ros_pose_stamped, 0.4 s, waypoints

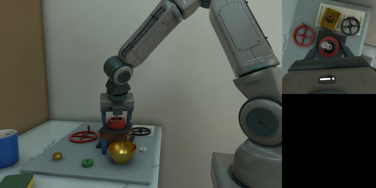R 510 -132 97, 21 -46 -86, -91 -42 0, 77. Camera 257 504 316, 24 -96 -17, -97 -25 1
pose: {position: {x: 0.5097, y: -0.1324, z: 0.0969}, orientation: {x: 0.812, y: -0.522, z: 0.220, w: 0.140}}
gripper: {position: 0.0772}

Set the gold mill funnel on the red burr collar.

pose: {position: {x: 0.5069, y: -0.1300, z: 0.2167}, orientation: {x: 0.811, y: -0.523, z: 0.220, w: 0.141}}
